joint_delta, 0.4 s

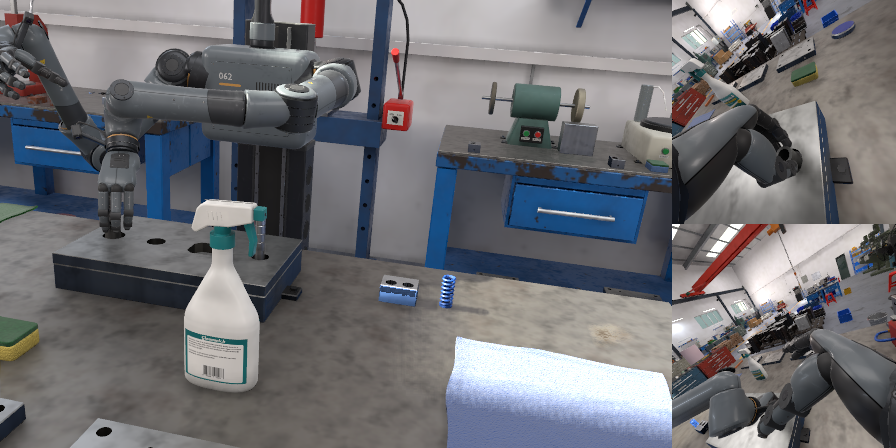R joints 24 31 33 117 83 -89 45, 544 -288 344, 7 92 -39, 99 -2 13, 96, tips 17 -13 122, 29 106 123, 6 107 125, -18 107 121. L joints 82 14 -65 63 -138 91 -90, 621 -104 98, 3 -4 -100, -89 -46 0, 21, tips 18 -29 123, 25 -65 124, 6 -67 124, -14 -60 121. Torso joints 611. Camera 1635 533 507, -93 -18 -32, -21 98 7

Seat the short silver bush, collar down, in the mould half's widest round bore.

R500500500498500500499500 L495494494492497491502485t500496499i500503499m500502499r500500500
